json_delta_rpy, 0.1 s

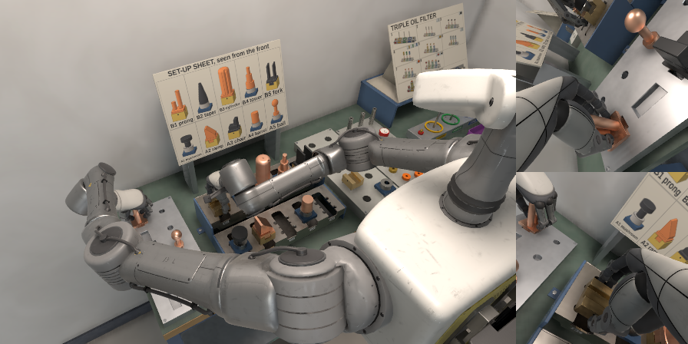R 611 152 98, 0 1 -100, 100 -1 0, 50, tips 13 17 134, 26 83 136, 7 83 136, -11 46 60. L 751 379 28, 31 -1 -95, 0 100 -1, 22, tips 15 -32 134, 26 -72 135, 7 -67 135, -11 -44 72. Base. Camera -81 415 975, 61 -35 -71, -50 -86 0

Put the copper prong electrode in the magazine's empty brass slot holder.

{"right": {"thumb": {"thumb_x": -0.4, "thumb_y": -1.1, "thumb_z": -0.8}}, "left": {"grip": 0.16, "middle": {"middle_x": 0.0, "middle_y": 1.1, "middle_z": 0.0}}}
